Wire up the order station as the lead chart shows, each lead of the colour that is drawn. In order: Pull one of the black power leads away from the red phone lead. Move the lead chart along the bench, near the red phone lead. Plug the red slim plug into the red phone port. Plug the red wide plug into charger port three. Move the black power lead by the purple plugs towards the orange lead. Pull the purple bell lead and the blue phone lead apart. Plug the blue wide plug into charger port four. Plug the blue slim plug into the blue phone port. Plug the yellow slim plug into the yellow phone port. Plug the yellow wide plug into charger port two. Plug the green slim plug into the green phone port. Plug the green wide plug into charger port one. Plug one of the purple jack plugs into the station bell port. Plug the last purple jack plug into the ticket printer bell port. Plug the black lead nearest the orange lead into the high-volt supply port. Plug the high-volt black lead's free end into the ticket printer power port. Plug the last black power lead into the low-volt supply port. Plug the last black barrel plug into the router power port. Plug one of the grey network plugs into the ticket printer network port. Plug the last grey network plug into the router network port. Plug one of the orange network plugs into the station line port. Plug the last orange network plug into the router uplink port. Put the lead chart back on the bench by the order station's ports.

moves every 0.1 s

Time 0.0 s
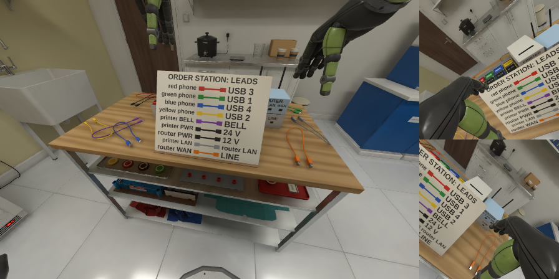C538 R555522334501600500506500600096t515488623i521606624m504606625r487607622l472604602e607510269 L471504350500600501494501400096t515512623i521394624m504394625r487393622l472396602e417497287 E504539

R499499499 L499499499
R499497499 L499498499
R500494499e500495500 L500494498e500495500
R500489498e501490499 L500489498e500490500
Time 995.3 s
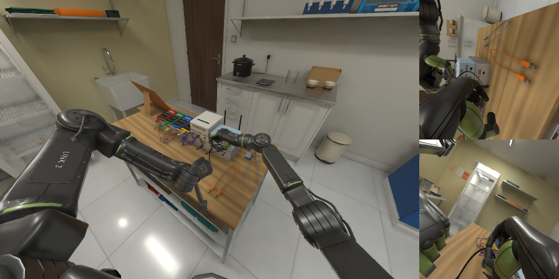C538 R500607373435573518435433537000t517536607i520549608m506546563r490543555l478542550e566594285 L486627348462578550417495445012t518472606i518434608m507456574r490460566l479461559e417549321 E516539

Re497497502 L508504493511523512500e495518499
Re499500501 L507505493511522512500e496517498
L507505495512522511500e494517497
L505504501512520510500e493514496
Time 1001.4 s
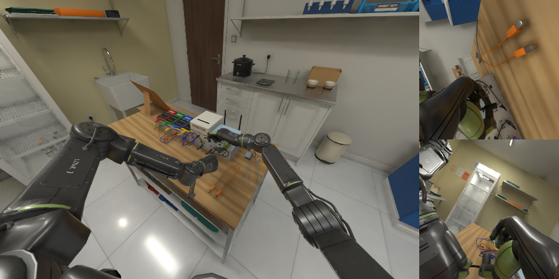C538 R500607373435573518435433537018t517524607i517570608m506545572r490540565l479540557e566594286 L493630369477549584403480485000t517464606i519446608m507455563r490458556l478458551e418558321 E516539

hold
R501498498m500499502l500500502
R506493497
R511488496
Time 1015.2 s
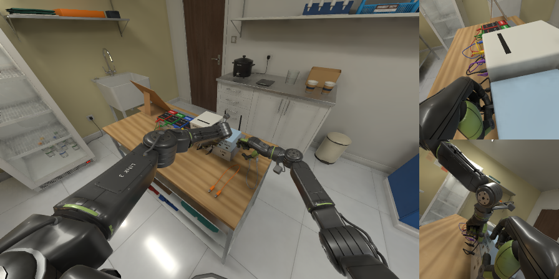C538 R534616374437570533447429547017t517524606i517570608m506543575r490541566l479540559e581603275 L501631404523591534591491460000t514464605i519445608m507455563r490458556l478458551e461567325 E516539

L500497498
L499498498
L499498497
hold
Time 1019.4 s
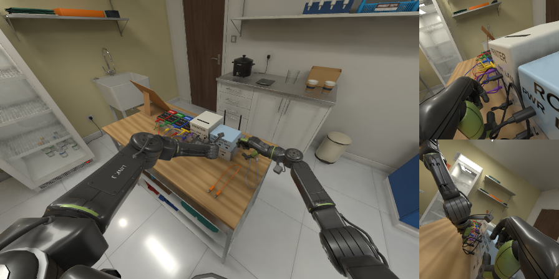C538 R533616373437570533447429547017t517524606i517570608m506543575r490541566l479540559e581603274 L482640405500587550579531446010t517471606i518436608m506457574r490460566l479461560e449570325 E516539

hold
L501499499499500497500
L503499499498500494500
L504498499497500490500
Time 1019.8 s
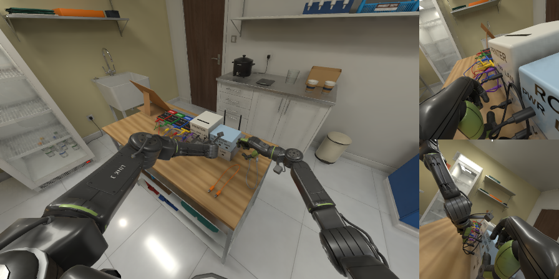C538 R534616373437570533447429547017t517524606i517570608m506543575r490541566l479540559e581603274 L482640405504587548580527446010t517471606i518436608m506457574r490460566l479461560e447569325 E516539

L505497499497500487500e491495501
L506498499496501486500
L507499499496501485500
L507499501496501486500
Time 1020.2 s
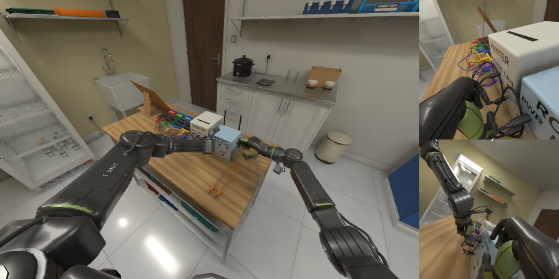C538 R534616373437570533447429547017t517524606i517570608m506543575r490541566l479540559e581603274 L486640405522587544583507445010t517471606i518435608m506457574r490460566l479461560e442568325 E516539

L508500502497501489500
L508500504497500492500
L508501505498500494500
L509501505499501495500i500500499
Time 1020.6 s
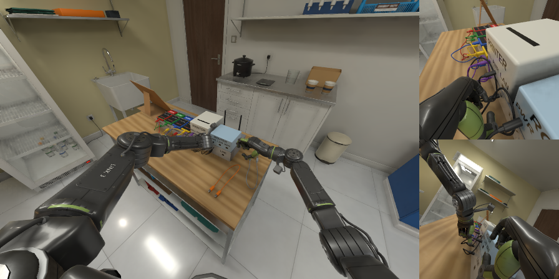C538 R534616373437570533447429547017t517524606i517570608m506543575r490541566l479540559e581603274 L489640407534585540583493444010t517471606i517435608m506457574r490460566l479461560e442569325 E516539

L508501505499501496500
L506500503t501500501
Li500501500
Lt501498500
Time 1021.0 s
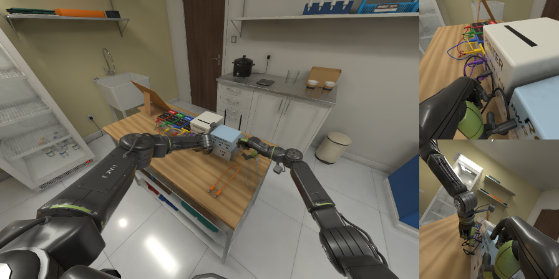C538 R534616374437570533447429547017t517524606i517570608m506543575r490541566l479540559e581603274 L491641408537584540583490444011t517471607i517434607m506457574r490460566l479461560e443570325 E516539

Lt501495498i500504499m500500498r500500498l500500498
Lt501493497i501506498m500500497r500500497
L502501502m500500497l501500497
L501503504m500500497r500500497
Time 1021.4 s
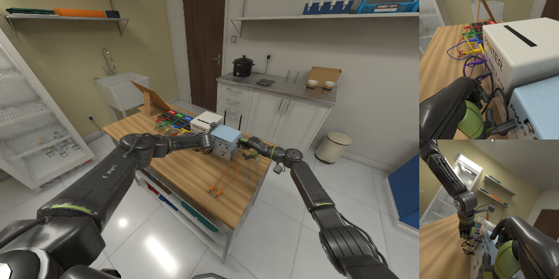C538 R534616374437570533447429547017t517524606i517570608m506543575r490541566l479540559e581603274 L491641409537584540582490444003t517465604i518438606m506457571r490460563l479461557e443570325 E516539

L500502503i501503499m500500497r500500497l501499497
L499500500t501498500i501503499m500500497r500500497
L496499491499500502500i500503500m500500497r500500497l500500498
L493499484498500503500t500498500i500503500m500500497r500500497l500500498
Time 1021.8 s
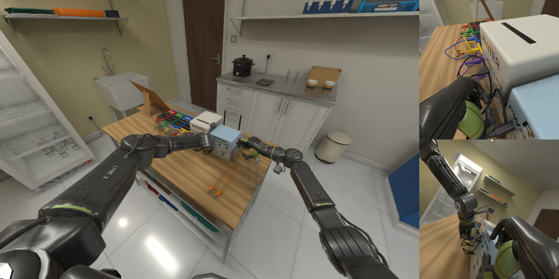C538 R533616373436570533447429547017t517524606i517570608m506543575r490541566l479540559e581603273 L490642408537585539582490444000t518462604i519442605m506457567r490460560l479460554e442571324 E516539

L491499481498500504500t500497500i500503500m500500497l500500498e491494501
L491500480498501504500m500500497r500499498l500499498e490493501
L491502481498501504500t500497499i500503499m500499498
L492504482498500504500t500497499l500499499
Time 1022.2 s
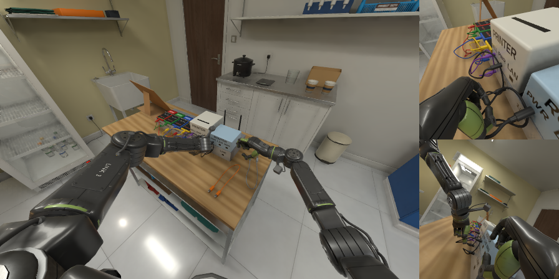C538 R533616373437570533447429547017t517524606i517570608m506543575r490541566l479540559e581603274 L486643400532588536582493444000t518460604i519444606m506456564r491459557l479460552e437568324 E516539

L493505484498500503500t500497499i500503499m500499499r499499499l500499499
L495508486498500503500m500499499
L495510488498500503500t500497499i500504499r499499499
L496510489r500498499
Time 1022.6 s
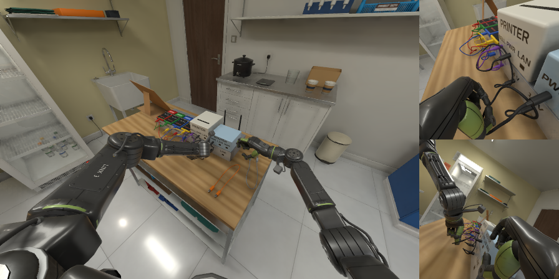C538 R534616373437570533447429547017t517524606i517570608m506543575r490541566l479540559e581603274 L484646394528590533583495444000t518460604i519444606m506455563r490458556l478459551e435569324 E516539

L496509491499500502500t501496499i501504499
L497507492499500502500
L498505494
L499502496500501501500t500495498i500504498
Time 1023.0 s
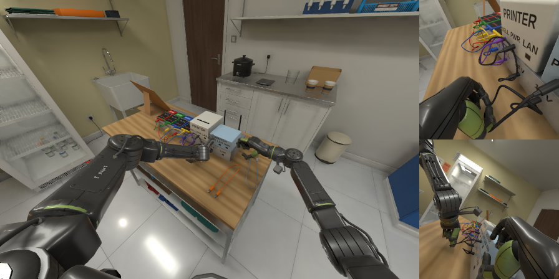C538 R533616373437570533447429547017t517524606i517570608m506543575r490541566l479540559e581603274 L482650392526591532583496444000t519460605i519445607m506455563r490457556l478459551e434570324 E516539

hold
hold
hold
L502499501
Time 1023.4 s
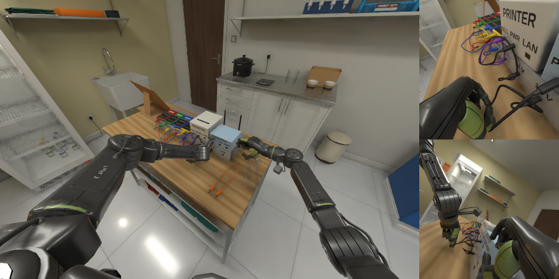C538 R533616373437570533447429547017t517524606i517570608m506543575r490541566l479540559e581603274 L482650392526591532583496444000t518460605i519445607m506455563r490457556l478459551e434570324 E516539

L505497503
L506496504
L506496504
Lt500498499i501502499m500500502r500501502l500501501
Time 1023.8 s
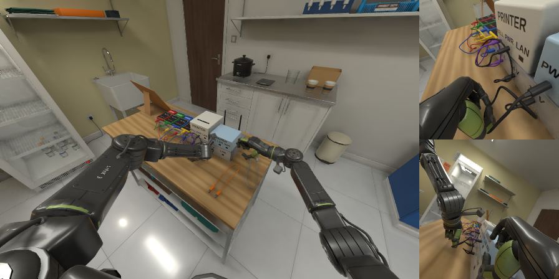C538 R534616373437570533447429547017t517524606i517570608m506543575r490541566l479540559e581603274 L485649394526591532582496444000t518459605i519445607m506455563r490457556l478459551e437570324 E516539

Lt500504500i500497500m500501504r500501504l501502506
L500498499t499508501i499494501m500501509r500504507l501502505
Lt499508501i499494501m500500506r500502507l500501503
Lt499507501i499496501m500500504r500501505l500500502
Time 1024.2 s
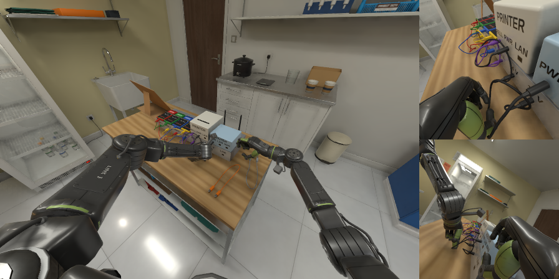C538 R534616373437570533447429547017t517524606i517570608m506543575r490541566l479540559e581603274 L485649394526591532582496443004t518467606i518439608m506456570r490460564l479461556e437571324 E516539

L500497499t500503500m500500502r500499503l500500502
L499492500t499500500m500500502r500500502e501494501
L498486501t500499500m500500502l500500502
L499483501m500500502
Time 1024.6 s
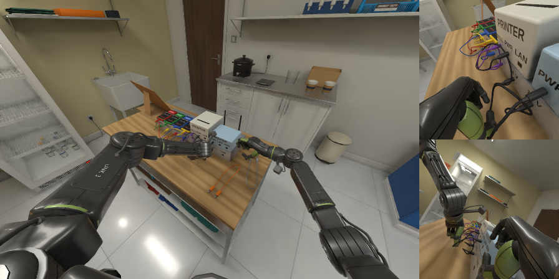C538 R534616373437570533447429547017t517524606i517570608m506543575r490541566l479540559e581603274 L484645394526591532582496443006t517468606i518438608m506456573r490460566l478461558e436568324 E516539

L499483501
L498479500
L497474498m500500501
L498472497
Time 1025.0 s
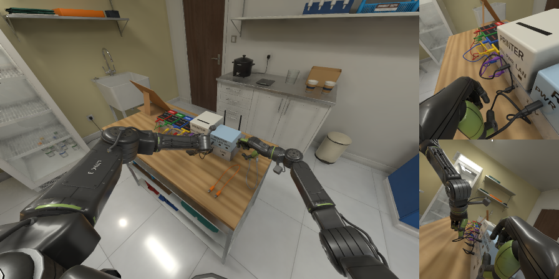C538 R534616373436570533447429547017t517524606i517570608m506543575r490541566l479540559e581603274 L484636394526591532582496443005t517468606i518438608m506456574r490460566l478461559e433564324 E516539

L498473497e495484501
L498476497
L498480498
L499488499
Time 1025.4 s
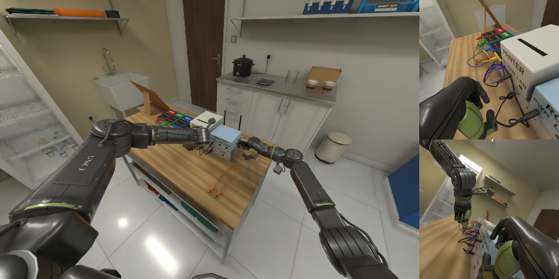C538 R534616373437570533447429547017t517524606i517570608m506543575r490541566l479540559e581603274 L483627394526591532582496443005t518468606i518438608m506456574r490460566l478461559e430558325 E516539

hold
hold
hold
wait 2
L508496500500498500500t500504500i500497500
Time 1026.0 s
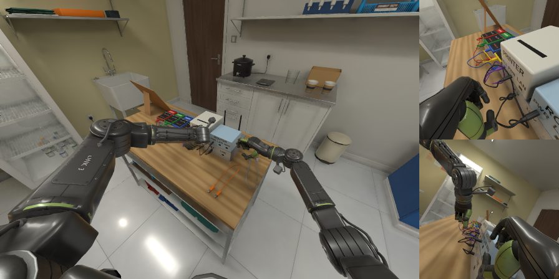C538 R534616373437570533447429547017t517524606i517570608m506543575r490541566l479540559e581603274 L483627394526591532583496444006t518468606i518438608m506456574r490460566l478461559e430558325 E516539

L517492503499497499500
L524490505499496499500
L525490507499495500500
L524493507499495499500
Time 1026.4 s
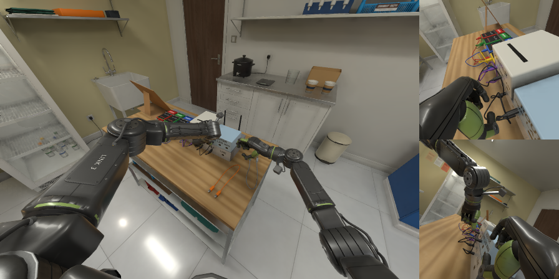C538 R533616373437570533447429547017t517524606i517570608m506543575r490541566l479540559e581603274 L493623397525592532586494449011t517472606i518435608m506456574r490460566l478461559e440558326 E516539

L520498507499496499500
L514504507499497500500
L509509507
L505510506500499500500
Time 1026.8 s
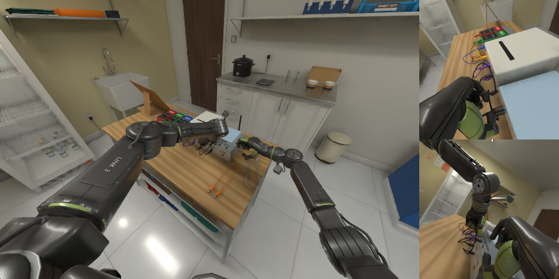C538 R533616373437570533447429547017t517524606i517570608m506543575r490541566l479540559e581603274 L499626401524592531588493453011t518472606i518435608m506456574r490460566l478461559e451561326 E516539

L503510504
L502509502
L501508501
L501507500e510503499
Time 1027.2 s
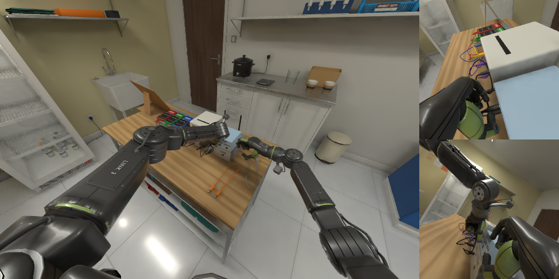C538 R533616373437570533447429547017t517524606i517570608m506543575r490541566l479540559e581603274 L500630402524592531588493453011t518472606i518435608m506456574r490460566l478461559e455564325 E516539

L500506499
L500503499
L499501499
hold
hold
